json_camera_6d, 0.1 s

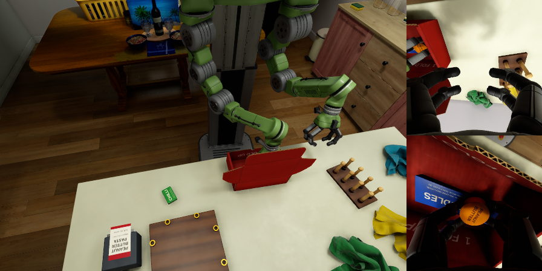R 295 147 1004, 8 68 73, 83 -45 33, 39, tips 19 -27 147, 18 28 146, -18 28 146, -18 -26 146. L 496 36 924, -4 85 53, 99 -2 11, 46, tips 18 31 130, 18 -31 130, -18 -31 130, -18 31 130. Base. Camera 929, -3 -61 -79
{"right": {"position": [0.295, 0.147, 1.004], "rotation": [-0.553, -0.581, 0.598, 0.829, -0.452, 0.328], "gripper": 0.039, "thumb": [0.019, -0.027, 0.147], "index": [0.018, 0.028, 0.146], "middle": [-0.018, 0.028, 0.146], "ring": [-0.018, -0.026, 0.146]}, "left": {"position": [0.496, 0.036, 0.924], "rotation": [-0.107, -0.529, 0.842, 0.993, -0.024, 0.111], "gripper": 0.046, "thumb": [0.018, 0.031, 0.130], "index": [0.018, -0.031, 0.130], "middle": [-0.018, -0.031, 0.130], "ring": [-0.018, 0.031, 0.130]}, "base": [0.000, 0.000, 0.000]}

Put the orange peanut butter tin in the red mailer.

{"right": {"position": [0.294, 0.147, 1.004], "rotation": [-0.553, -0.581, 0.598, 0.830, -0.452, 0.328], "gripper": 0.038, "thumb": [0.019, -0.027, 0.147], "index": [0.018, 0.028, 0.146], "middle": [-0.018, 0.028, 0.146], "ring": [-0.018, -0.027, 0.146]}, "left": {"position": [0.496, 0.036, 0.923], "rotation": [-0.107, -0.529, 0.842, 0.994, -0.025, 0.110], "gripper": 0.046, "thumb": [0.018, 0.031, 0.130], "index": [0.018, -0.031, 0.130], "middle": [-0.018, -0.031, 0.130], "ring": [-0.018, 0.032, 0.130]}, "base": [0.000, 0.000, -0.001]}
